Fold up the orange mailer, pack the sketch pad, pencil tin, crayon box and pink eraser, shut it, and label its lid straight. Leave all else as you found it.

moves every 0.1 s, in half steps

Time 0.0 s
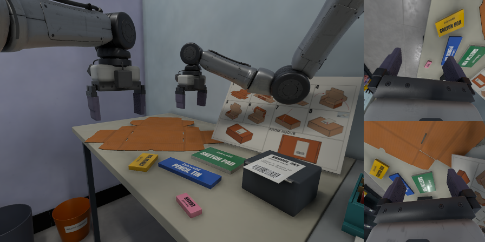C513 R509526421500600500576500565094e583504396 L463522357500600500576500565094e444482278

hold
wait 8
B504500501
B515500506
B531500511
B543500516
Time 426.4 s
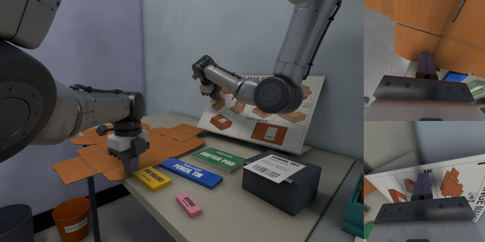C513 R541523469541574554559434547000e569511380 L466563365501600503562498578000e459502284

hold
hold
hold
hold
hold
hold
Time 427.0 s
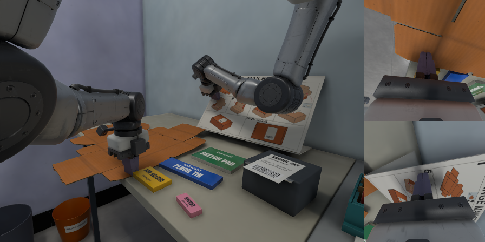C513 R541523469541574554559434546000e569511380 L466563365501600503562498578000e459502284

hold
hold
L512536474
hold
hold
hold
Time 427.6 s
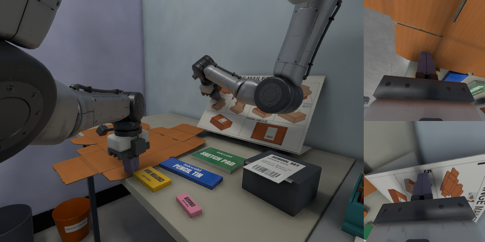C513 R541523469541574554559434546000e569511380 L466563365501600503562498578000e459502284

hold
hold
hold
hold
hold
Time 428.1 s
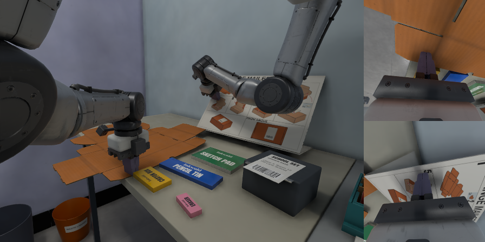C513 R541523469541574554558433546000e569511380 L466563365500600503562498578000e459502284

hold
hold
hold
hold
hold
hold
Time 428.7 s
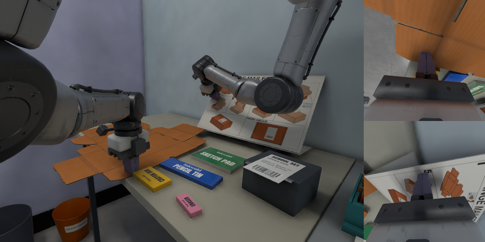C513 R541523469541574554558433546000e569511380 L466563365500600503562498578000e459502284

hold
hold
hold
hold
hold
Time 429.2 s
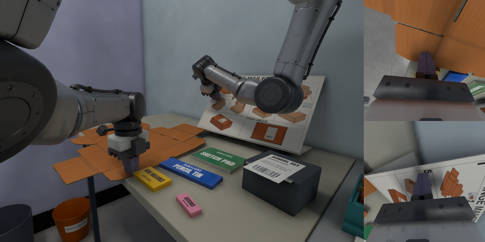C513 R541523469541574554558433546000e569511380 L466563365501600503562498578000e459502284

hold
hold
hold
hold
L511534477
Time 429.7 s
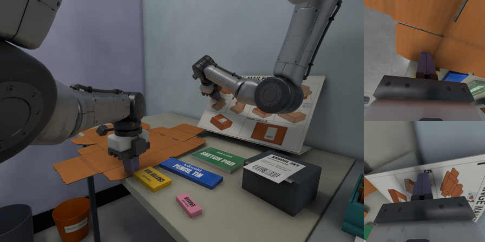C513 R541523469541574554558433546000e569511381 L466563365500600503562498578000e459502284

R518514508 L508526484
R511514503 L504516491e493498506
R506514499 L502502500
R500514494 L494488508
R494510491 L468468522500502500500
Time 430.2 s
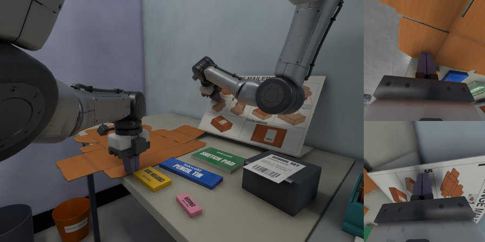C513 R541525469542573554558433546000e569512380 L466562365501600500562500578000e457501286

R487502491 L437456536500504500500
R481502490 L407470540500506500500
R483500488 L397490540500506500500
R486502487 L396504538500506500500
R486502487 L394504539
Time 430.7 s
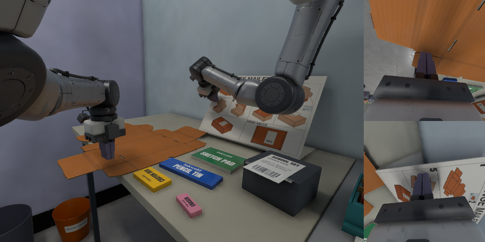C513 R538525466541573555558433546000e567511378 L444557375501600500566500575000e448496295

R485502489 L392504539500504500500
R483502488500502502500 L390502540500506500500
R482502486502512510500 L394504539
R481502482505522519500e486496493 L394504539500504502500
R479502481508528525500e494498500 L394504539500506502500
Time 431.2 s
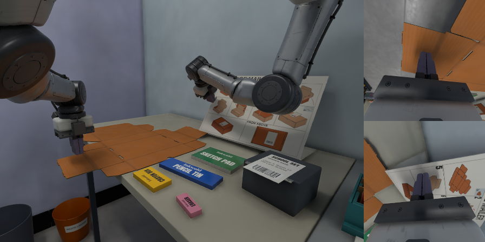C513 R533525462540575553566436540000e564510376 L417557385501600500569500572000e442489311

R479502481508530525500e500500506 L400502537
R479504481506532525500e495500505 L436502524
R479504481506532523500e496498507
R478506479506530523500e495498503 L500504498
R481508480506530523540e496498501
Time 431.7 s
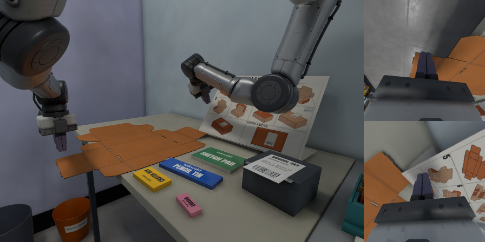C513 R528525457537580548586451516000e563510377 L403557390501600500570500571000e440483323

R479512483506532523540e494498500 L500502500
R478512485506532523540e497500503
R480516484505532521540e497500503 L500502500500502500500
R482518486505534521540e500500506
R482522486505534521540e499498504 L500500500
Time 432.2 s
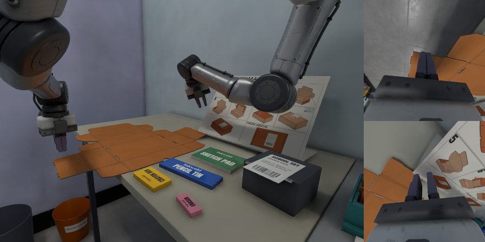C513 R522529453534584541594469487019e562510377 L403558390500600500571500570000e440483323

R483522488505534521540e496498499
R485524489503534520540e499500502
R487524489503534520540e499500504
R487524491503534520540e499500502
R487526491503534520539e500500502
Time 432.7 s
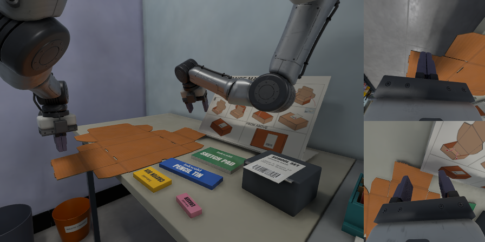C513 R519535450530589535590486458064e562510378 L403558390500600500571500570000e440483323

R487526491504534517500e501500504
R487524491504536516500e502500508
R487524491502536516500e500500506
R488524493502536518500e494498500
R487526491502536518500e498500500
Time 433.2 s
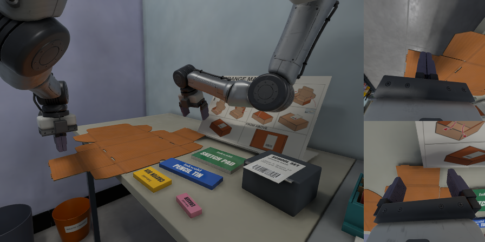C513 R515541448526592528573501431094e562510379 L403558390500600500571500570000e440483323

R487526491502536516500e496500501
R490526492501536514500e496498499
R490526494501536514500e499498502
R490528492500536515500e496498501
R493528496501538514500e499500502
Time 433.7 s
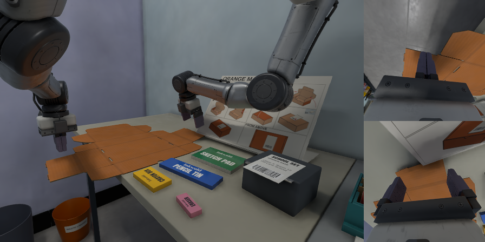C513 R512548446522595522546510412094e561509379 L403558390500600500571500570000e440483323

R495526497501538512500e501500506
R498526499501534512500e499500502
R500528500500522508500
R502526500
R502518501
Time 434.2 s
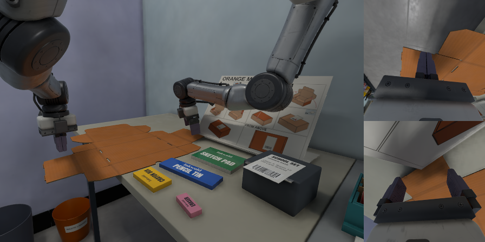C513 R512555445519597517523513403094e560509379 L403558390500600500571500570000e440483323

hold
hold
hold
hold
hold
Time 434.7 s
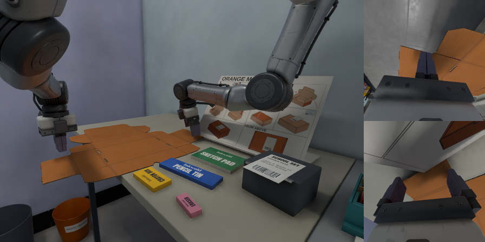C513 R512556446519597517523513404094e561509379 L403558390500600500571500570000e440483323

hold
hold
hold
hold
hold
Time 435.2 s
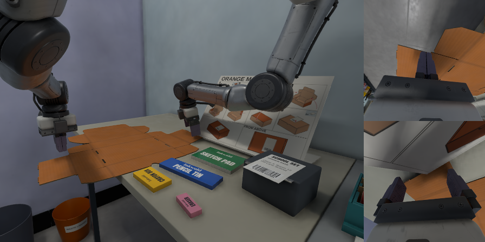C513 R512556446519597517523513404094e561509379 L403558390500600500571500570000e440483323

hold
hold
hold
hold
hold
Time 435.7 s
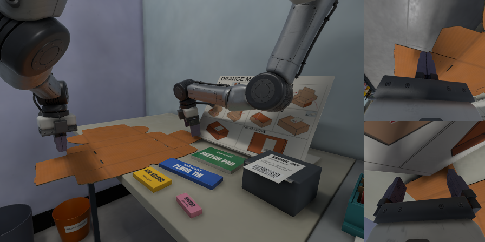C513 R512556446519597517523513404094e561509379 L403558390500600500571500570000e440483323

hold
hold
hold
hold
hold
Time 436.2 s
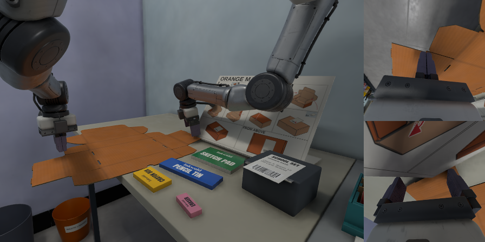C513 R512556446519597517523513404094e561509379 L403558390500600500571500570000e440483323

hold
hold
R500500500
hold
hold
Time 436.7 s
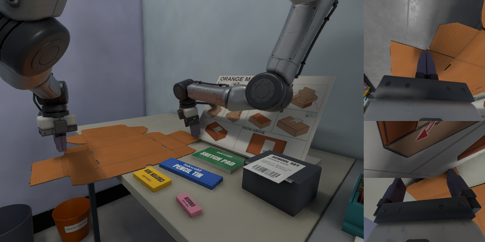C513 R512556446519597517523513404094e560509379 L403558390500600500571500570000e440483323

R497500480500504500500e511504495 L546504509500504500500
R496500460501508498500e518506489 L591510518500508500500
R497500447501508498500e515506478 L621514521500512500500
R499502449503508497500e515504478 L616514520500512500500
R491500449501508498500e514504482 L609518524500512500500
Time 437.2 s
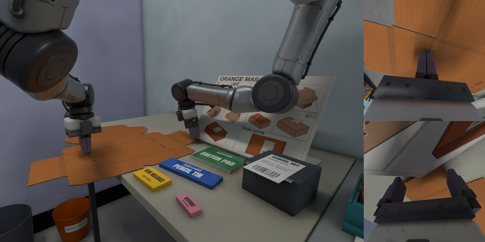C513 R511556436521596517518513403094e564510376 L424560394500600500576500565000e445490319

R493500454501508498500e510502481 L599524525500512500500
R497500472501506498500e502500485 L568528516
R501500487 L530528503
L507524496
hold
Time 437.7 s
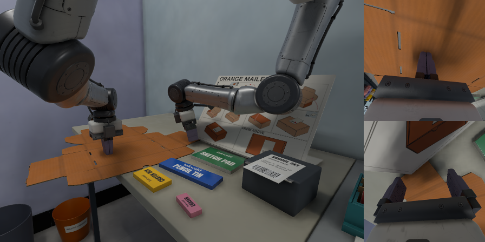C513 R510556430523596517514514402094e565510373 L437563398500600500579500561000e451493320

hold
R502500500
hold
R504500499 L504502499
hold
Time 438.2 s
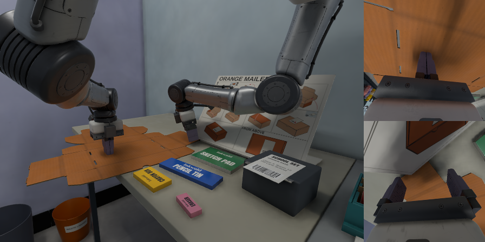C513 R510556430523596517514514402094e565511373 L438563397500600500579500561000e451493320

L500502502
hold
hold
L498502500
hold
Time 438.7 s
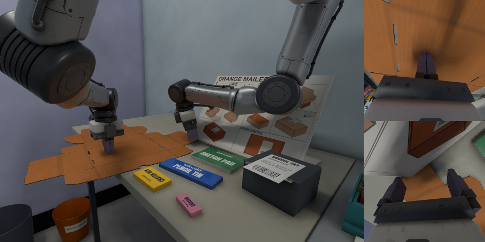C513 R510556430523596517514514402094e565511373 L438563398500600500579500561000e451493320

hold
hold
hold
hold
hold
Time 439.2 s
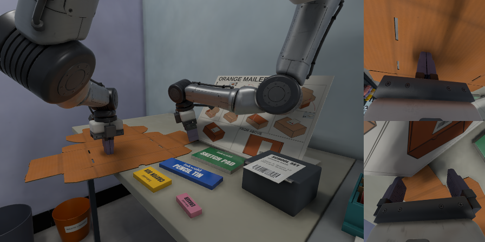C513 R510556430524596518514515402094e565511373 L438563398500600500579500561000e451493320

hold
hold
hold
hold
L502504500
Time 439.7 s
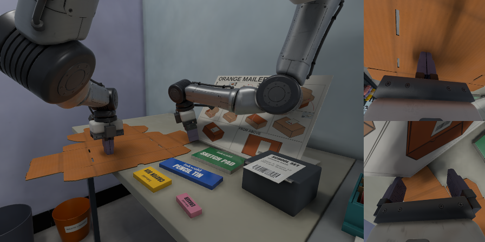C513 R510556430524596518514514402094e565511373 L438563398500600500579500561000e451493320

L502508500
L503510497
L503514497
L503518497
L505520497
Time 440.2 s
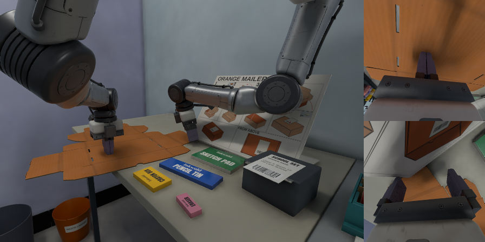C513 R510556430523596518514515402094e565510373 L438563398500600500579500561000e451493321

hold
hold
L505522495
hold
hold
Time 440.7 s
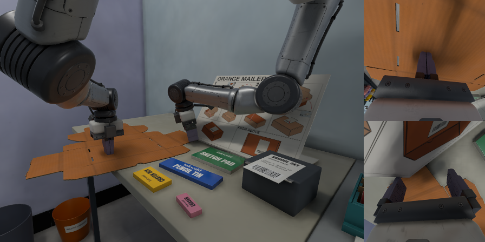C513 R510556430523596518514515402094e565511373 L438563398500600500579500561000e451493320

hold
hold
hold
hold
hold
hold
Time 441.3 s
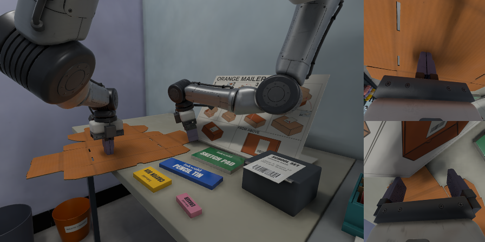C513 R510556430523596518514515402094e565511373 L438563398500600500579500561000e451493320

hold
R504500499500500500500 L502502501
hold
L502502501
hold
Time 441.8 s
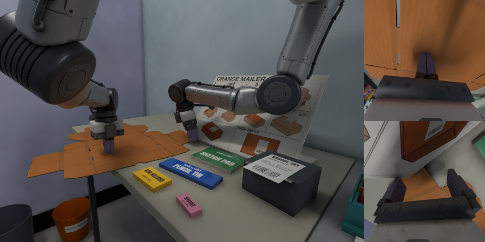C513 R510555430524595518514515402094e565511373 L438563398500600500579500561000e451493320

hold
hold
hold
hold
hold
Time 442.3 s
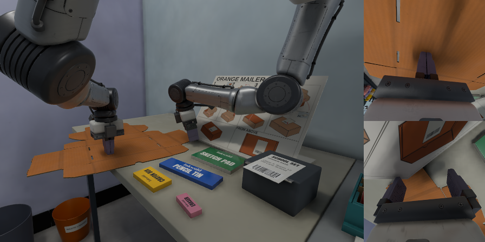C513 R510555430523596518514515402094e565511373 L438563398500600500579500561000e451493320

hold
hold
hold
hold
hold
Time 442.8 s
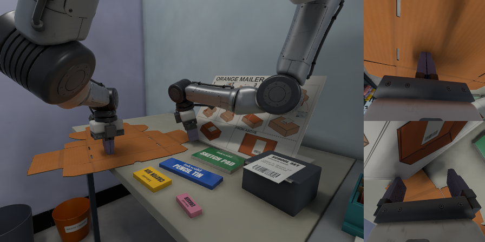C513 R510555430523596518514515402094e565511373 L438563398500600500579500561000e451493320

hold
R503502503 L515502494
R505502505 L528502489
R512502507 L536502487
R518504508 L536502487
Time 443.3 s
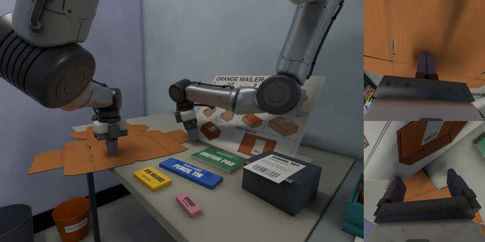C513 R511555431523596518514515402094e566511373 L442563396500600500579500561000e452495318

R521504509 L536502487
R521504511 L536502487
R521504509 L534502487
R521506509 L534502487
R521506509 L533502485
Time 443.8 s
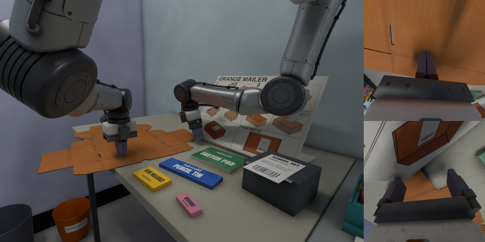C513 R515556433523595518514515402094e569511373 L450563393500600500579500561000e454498314

R521506509 L535502485
R523506509 L536502487
R523506509 L536502487
R521504509 L534502487
R516504508 L532500488
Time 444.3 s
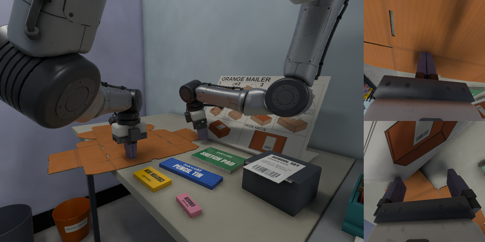C513 R521556436523595519514516402094e572512374 L460563390500600500579500561000e457500310

R505502503 L520488491
R491500498 L505474495
L496476499
R491498498
hold
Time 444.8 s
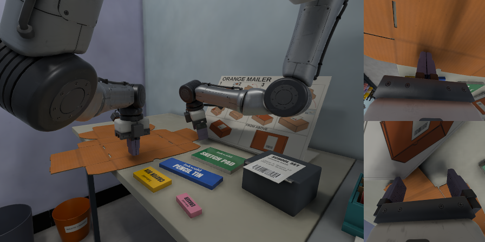C513 R520556436523596518514515402094e571512374 L462559388500600500579500561000e457500308

hold
L500500498
R498500500
hold
hold
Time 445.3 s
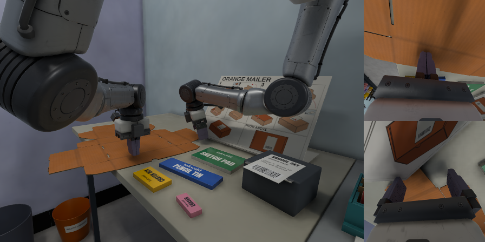C513 R520556436523596518514515402094e571512374 L462559388500600500579500561000e457500308

hold
hold
hold
hold
hold
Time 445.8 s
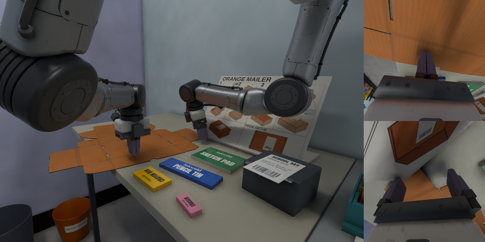C513 R520556436523596518514515402094e571512374 L462559388500600500579500561000e457500308

hold
hold
hold
hold
hold
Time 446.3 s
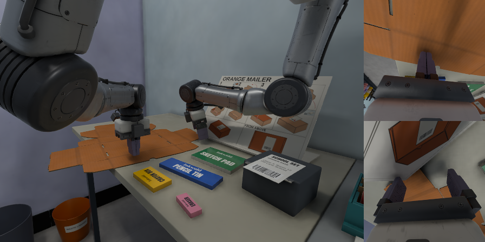C513 R520556436523596518514515402094e571512374 L462559388500600500579500561000e457500308

hold
hold
hold
hold
hold
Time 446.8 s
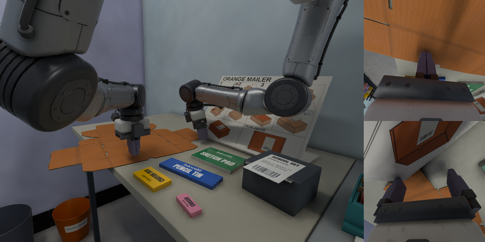C513 R520556436523596518514515402094e571512374 L462559388500600500579500561000e457500308

L463502524
L425502548
L402500562
L406500561
L410508562
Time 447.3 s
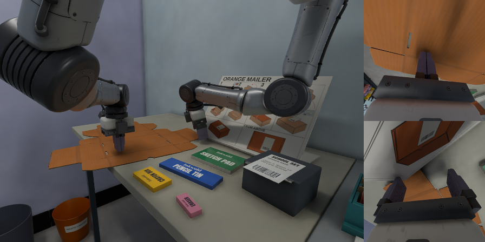C513 R520556436523596518514515402094e571512374 L445560399500600500579500561000e453495320

L420514559
L452516537
L486512510
L509512487
L516510480e496508476
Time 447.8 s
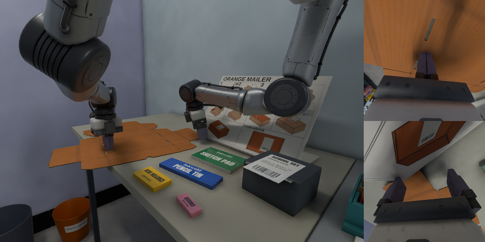C513 R520556436523596518514515402094e571512374 L435563406500600500579500561000e453490331

L521508476e494510468
L524506473
L528506470
L527506468
L527506468
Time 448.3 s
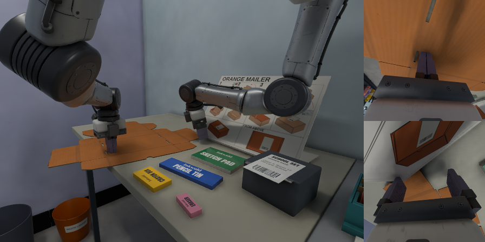C513 R520556436523596518514515402094e571512374 L439563401500600501579500561000e452493322

L527506468
L527506468
L527506468
L525506469
L526506471
